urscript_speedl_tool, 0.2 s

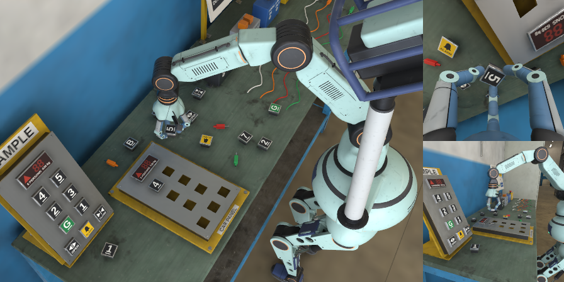R -104 1169 884, 0 100 1, -99 0 12, 39, tips 0 -27 145, 25 14 146, -24 13 146. Base. Camera 1263, 2 81 58, 100 -2 0

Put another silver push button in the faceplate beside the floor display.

speedl(in_tool([0.255, -0.030, 0.016, 0.01, 0.02, 0.85]), a=5)
rq_move(212)
set_thumb([0.000, 0.000, 0.000])
set_index([0.000, 0.000, 0.000])
set_middle([0.000, 0.000, 0.000])
set_base([0.000, 0.000, 0.00])
